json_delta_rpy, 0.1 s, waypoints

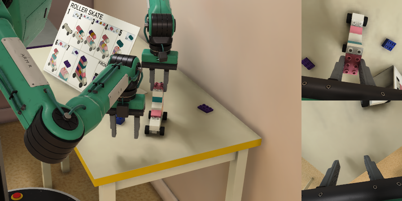R 417 -128 71, 1 1 -100, 100 -1 1, 54. L 497 81 125, 0 0 -100, -100 2 0, 30. Base. Camera 585 -1294 799, -7 88 -47, 100 10 3

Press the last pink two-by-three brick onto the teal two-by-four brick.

{"right": {"position": {"x": 0.1, "y": 0.0, "z": 0.3}, "rotation": {"roll": -0.2, "pitch": 0.2, "yaw": -0.5}}, "left": {"rotation": {"roll": 0.3, "pitch": 0.1, "yaw": 0.0}, "grip": 0.49}, "base": {"forward": -0.1, "left": 0.0, "turn_left": 0.0}}
